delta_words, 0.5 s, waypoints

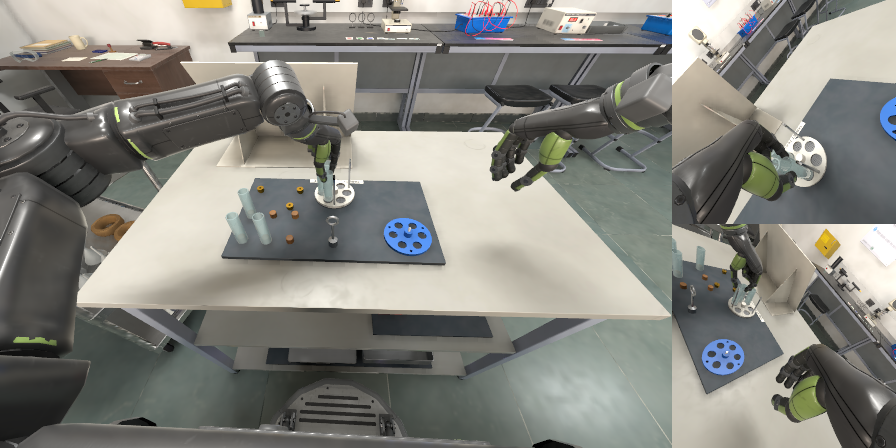R 294 245 325, 0 100 0, -47 0 88, 16, tips 15 31 124, 22 62 125, 4 62 125, -13 62 121, -28 65 109. L -20 323 446, 0 100 0, -46 0 -89, 9, tips 15 -30 124, 16 -63 125, 7 -45 62, -10 -43 56, -22 -42 50. Base. Head 2 48. Camera 1274, 0 74 67, 100 0 0

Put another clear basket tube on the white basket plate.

R right 0 close 1t500499500m500500500l500500500 L down 4 away 3 tipaway 0 close 9t501490498i501510497m500500500r500500500l500500500 B500500500
